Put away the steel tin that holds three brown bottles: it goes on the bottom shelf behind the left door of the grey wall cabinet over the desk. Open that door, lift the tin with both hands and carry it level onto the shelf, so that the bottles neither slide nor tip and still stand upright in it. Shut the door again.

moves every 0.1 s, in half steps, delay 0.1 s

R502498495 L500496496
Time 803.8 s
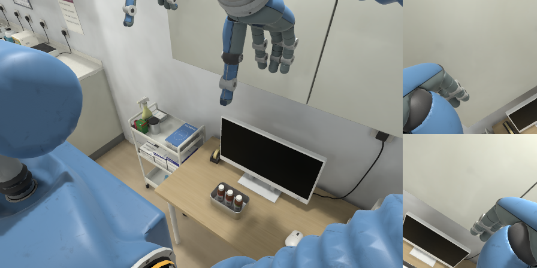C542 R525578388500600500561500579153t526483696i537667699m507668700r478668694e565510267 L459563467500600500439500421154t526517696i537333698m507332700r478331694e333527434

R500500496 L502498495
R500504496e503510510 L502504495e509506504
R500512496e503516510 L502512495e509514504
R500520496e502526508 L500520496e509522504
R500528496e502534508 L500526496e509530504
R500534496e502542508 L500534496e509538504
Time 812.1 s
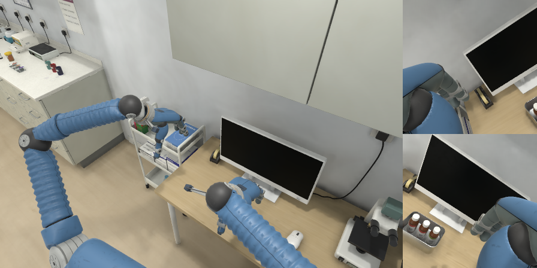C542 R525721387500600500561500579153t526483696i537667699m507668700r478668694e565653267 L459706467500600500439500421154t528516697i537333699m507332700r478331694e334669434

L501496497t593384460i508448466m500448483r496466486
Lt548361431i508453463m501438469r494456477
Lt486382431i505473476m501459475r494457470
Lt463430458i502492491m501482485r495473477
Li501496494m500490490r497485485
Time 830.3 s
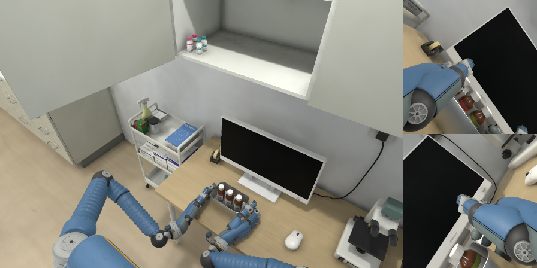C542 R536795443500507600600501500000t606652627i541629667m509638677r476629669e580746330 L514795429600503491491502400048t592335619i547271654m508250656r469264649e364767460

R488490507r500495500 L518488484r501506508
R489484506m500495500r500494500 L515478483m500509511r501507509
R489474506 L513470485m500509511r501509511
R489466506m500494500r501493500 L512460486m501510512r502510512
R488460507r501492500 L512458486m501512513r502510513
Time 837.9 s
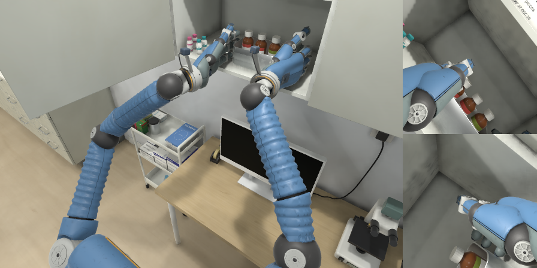C542 R562603478488506599599504512000t606652627i541629667m509635677r476626668e552660318 L541603466600504503503502400046t592335619i547271654m508255663r470269655e396676445

R490498500 L494500495502512499500r501508508
R495498496 L486498498502510499500
R502496493m499499500 L483498501500506500500m499506506
R510496487 L480498503500504500500r501503503
R503492475m500501500 L478496494r501501501
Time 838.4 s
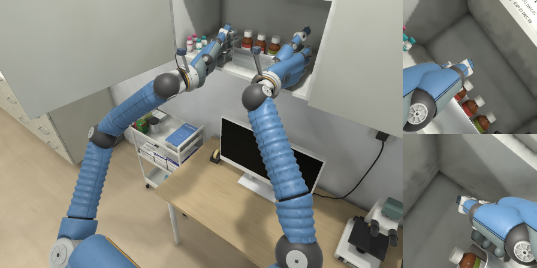C542 R562603478486506599599504513000t606652627i541629667m508633678r477624669e553660318 L538604467600505502502503400043t592335619i547271654m508261669r470275662e393677447

R491490459m500502500r500499500 L477494483m499501501r500497497
R467486434r500503500 L470490460m500494494r499494494
R450484415m500501500r500504500 L459486443m501492492r499494494
R436482397 L447484427m501493493r499496496e476496501
R428482394 L442486418503500500500e473496501
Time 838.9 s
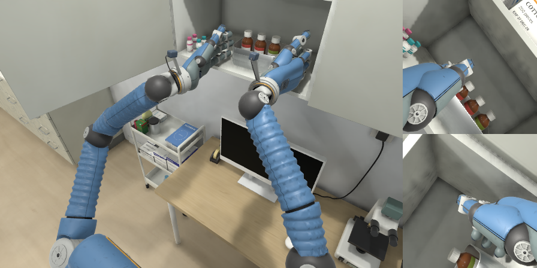C542 R557601467486503599599505513000t606652627i541629667m508635678r476625669e557659309 L531603461600503501501503400045t592335619i547271654m508257664r470270657e388676447

R423486393e516486442 L443498413503500498500e471500505
R419492398e513488447 L443508413506500495500e465506507
R417496402 L445518416510500493500e463514511
R417498405 L451522419511502491500e467518513
R427498418 L459520433508502491500
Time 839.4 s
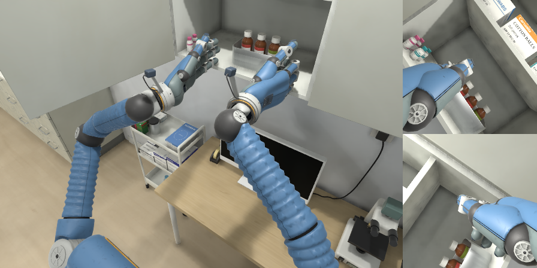C542 R540599444487503599599505513000t606652627i541629667m508635678r476626669e560654295 L518604443600498503504507400046t592335619i547271654m508255663r470269656e380675448

R442496434 L469516446507502492500
R464498460 L482510466
R483498481497498500500
hold
hold
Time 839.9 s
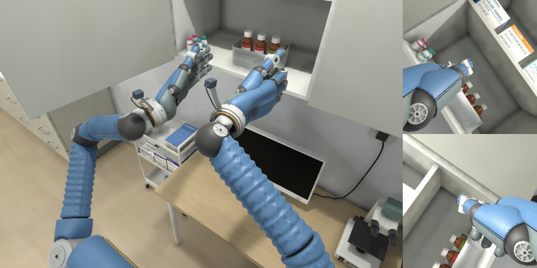C542 R530599434487504599599505513000t606652627i541629667m508635678r476626669e559651287 L513607434600493503504511401046t592335619i547271654m508255663r470269656e376677449

hold
hold
hold
hold
R500498493 L498496494
hold
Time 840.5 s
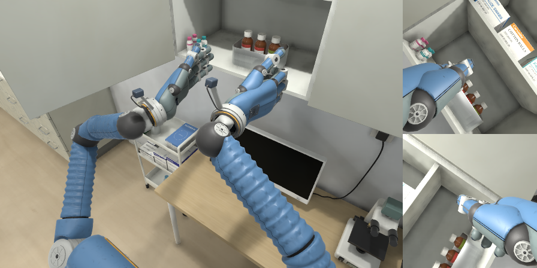C542 R530599434486504599599505514000t606652627i541629667m508635678r476626669e559651287 L513607434600494503503511401046t592335619i547271654m508255663r470269656e375677449

hold
hold
hold
R499506498 L496514495508502497500
R498516497 L494534495515504491500
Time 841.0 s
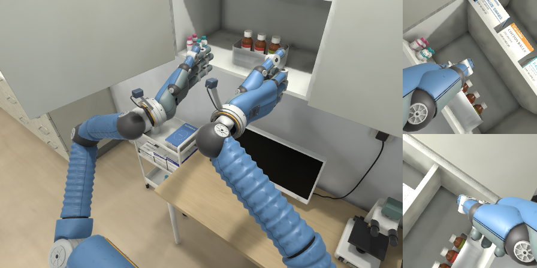C542 R530600433486504599599505514000t606652627i541629667m508635678r476626669e559651287 L513607434600494503503511401046t592335619i547271654m508255663r470269656e375677449

R498530497500498500500 L491560495523508485500e466582544
R499538498 L491578495530510480500e463604551
R502548499502496499500 L491588495536512478500e460622553
R500554497 L494594495537514476500e459632549
R501560494502496499500 L492594496537516476500e462638542
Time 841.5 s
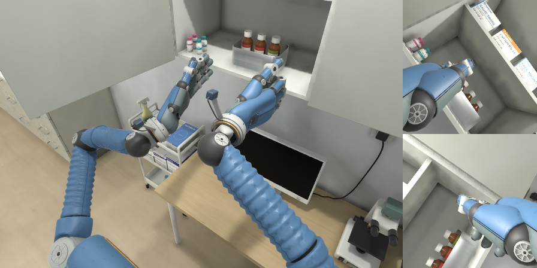C542 R530608433485504599599504515000t606652627i541629667m508635678r476626669e562654286 L511620433598482495501531405046t592335619i547271654m508255663r470269656e369692456

R499562496 L489596499536516478500e464644535
R500562497500496500500 L480592503535516476500
R499562498 L472588506535514476500
R502560499499496498500 L462582509532514476500
R500556497499496498500 L455578510530512477500
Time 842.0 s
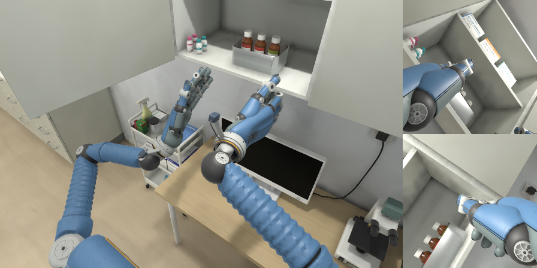C542 R530622433483502599598503517000t606652627i541629667m508635678r476626669e569659283 L506639433593468479501557418046t592335619i547271654m508255663r470269656e360721463

R502550496 L447572510527512479500
R502548496500496500500e525530506 L440566511525512481500
R505546496 L433560511523512480500
R504548499 L430556514523510480500e451614475
R504548499500496500500 L424552516521510481500e450594471
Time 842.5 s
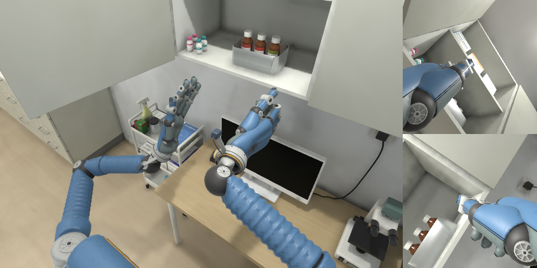C542 R530633433481502598598502519000t606652627i541629667m508635678r476626669e574665282 L493654435585461466506572431046t592335619i547271654m508255663r470269656e347746461

R506548498 L421550515521508481500e437554470
R509552498 L408548515521510481500e420506468
R509558498500498500500 L397548516523510477500e412484467
R510564500500496500500 L385546520524512479500e415480465
R513564500 L383546524526512478500
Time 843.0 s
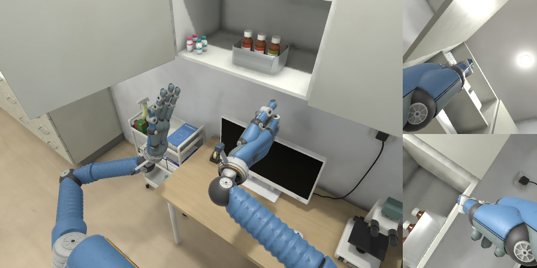C542 R531645434479501598598502521000t606652627i541629667m508635678r476626669e578670282 L473665440578455456515581443046t592335619i547271654m508255663r470269656e330755454

R516564501500496500500 L383542532525512481500
R516562501 L385538538525512481500
R516564501499498498500 L387530549522510483500
R516562501500498500500 L389522560521508484500e471494482
R517564502500498500500 L400512564517506487500
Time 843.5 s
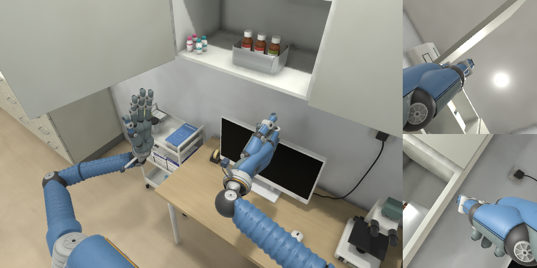C542 R534660434477501597597501523000t606652627i541629667m508635678r476626669e583678281 L447674448569453445525587457046t592335619i547271654m508255663r470269656e315750447

R517562502500498500500e525544506 L412500563516506488500
R518560501500498500500 L435480547510504490500
R518556501500496500500 L459458529507504492500
R516550501 L485430507
R513542500500498500500 L500410493e519480515
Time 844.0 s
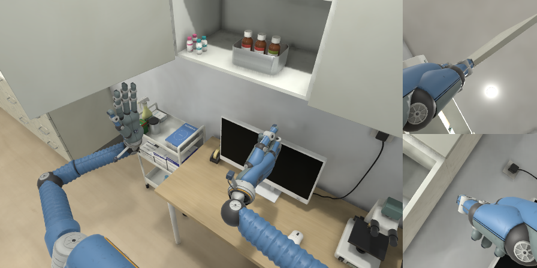C542 R538673436475500597597500525000t606652627i541629667m508635678r476626669e588686281 L431672459564454439530589464046t592335619i547271654m508255663r470269656e311748444

R509532498 L507410487e519478515
R506522498 L507424487
R503514498500500500500 L505452491
L504474495
L501490494499498498500
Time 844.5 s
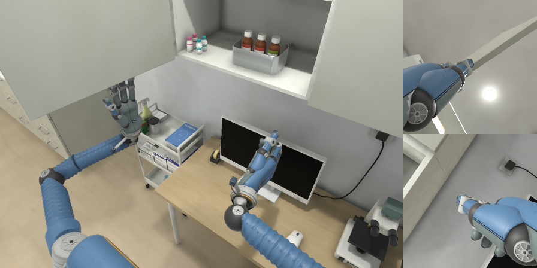C542 R539680436474500597597500526000t606652627i541629667m508635678r476626669e590690281 L433657458563454438530589465046t592335619i547271654m508255662r470269656e313744447

hold
hold
L500496497
hold
L502496499
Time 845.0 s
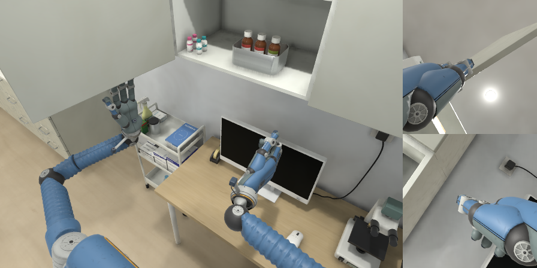C542 R539680436474500597597500526000t606652627i541629667m508635678r476626669e590690281 L433656458563453438531588464046t592335619i547271654m508255662r470269656e313744447

R503498498 L503496498
L503496498
hold
hold
hold
L515496486500494500500
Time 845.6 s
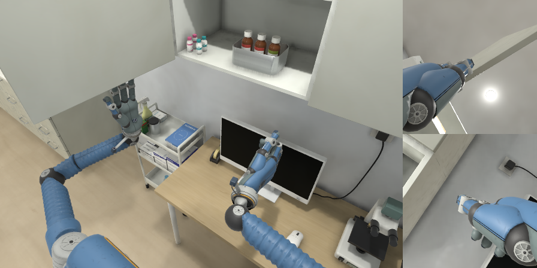C542 R540680436474500597597500526000t606652627i541629667m508635678r476626669e590691280 L433656458563453438531588464046t592335619i547271654m508255662r470269656e314744447

R500496497 L532496476500488500500
L553496464500480500500
L567496459500474500500
L582498455501468502500r500499498
L594498455502462503500e535520519
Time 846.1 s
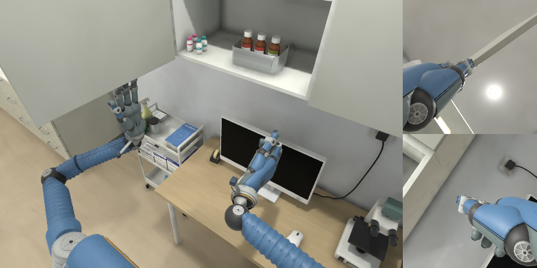C542 R540680437474500597597500526000t606652627i541629667m508635678r476626669e590691280 L442656454570451447536587467048t592335619i547269651m508254661r470268655e315745448

L604498461502458503500i499503504r500500499
L608498470502454503500m499502502r500501501
L610496479501452502500
L611496488500450503500i500500499m499500500
L612498495500450503500m500499499e584514534
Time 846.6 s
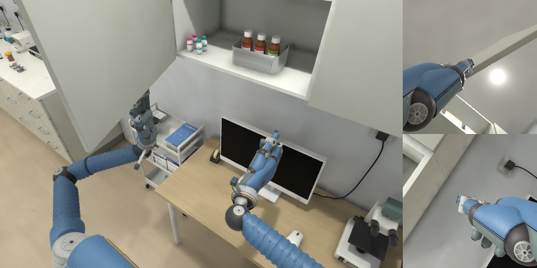C542 R540680436474500597597500526000t606652627i541629667m508635678r476626669e590691280 L466656449583452472544588481045t592335619i546272656m507256663r470269655e325749453

L612498502500450503500e594514534
L613498512500452500500e600512535
L611498520500452500500e610518532
L609498530500450500500e616520527
L606498537498450501500e617520521
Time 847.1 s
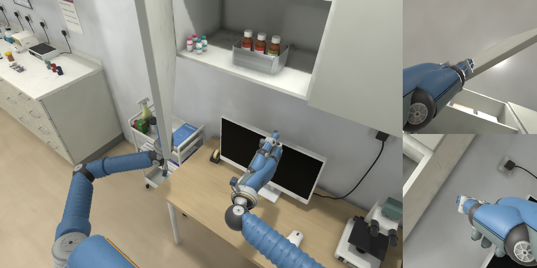C542 R540680436475500597597500525000t606652627i541629667m508635678r476626669e590690281 L491656453588452503548588498046t592335619i547272654m507255662r470269655e345752460

L602496545498450501500e616514517
L600496552498452501500e620512511
L595496561498450501500e616508507
L590498567498450501500e615504502
L582498571499452498500e607502498
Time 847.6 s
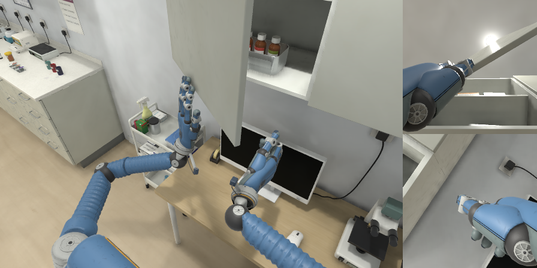C542 R540680436475500597597500525000t606652627i541629667m508635678r476626669e590690281 L512656466581453534545588515046t592335619i547272654m507255662r470268654e370755464

L574498574498454501500e602500495
L564498574498458501500r500501501e592498492
L552498571498460501500e581498491
L542498564497466500500e573498490
L532496558497470500500e563496490
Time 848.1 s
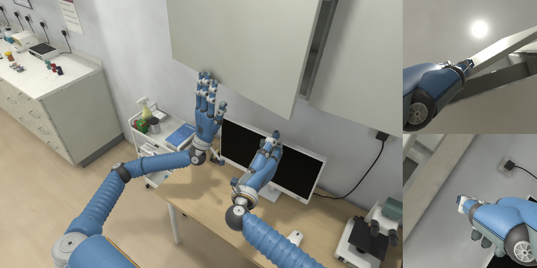C542 R540680436475500597597500525000t606652627i541629667m508635678r476626669e590690281 L527656483566452558538588529046t592335619i547272654m507255662r470269655e391754463

L526496551497474500500e553496490
L520496545498476501500e545496490
L514496537498482501500
L509496528498486501500
L502496519
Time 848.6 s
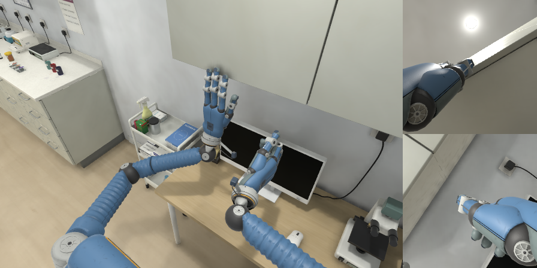C542 R540680436475500597597500525000t606652627i541629667m508635678r476626669e590690281 L532656494555453569532588535046t592335619i547272654m507255662r470269655e401753461

Li500501502r500500501
hold
hold
Li500501502m501502502r499501501
L497496500i500502502r499502501
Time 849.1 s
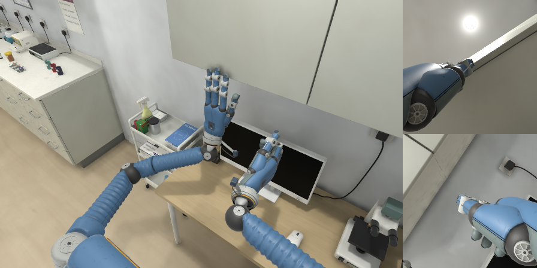C542 R540680436474500597597500526000t606652627i541629667m508635678r476626669e590690281 L533656495553452570532588537047t592335619i547270653m507254661r470268654e403753461

L491498485496502501500
L479502466494504499500i500501501m500502502
L467514447495508496500i500501501e480528500
L453526433495514494500i500499500m500499500r500499500e467540500
L446548430495518494500m500499499e452552499
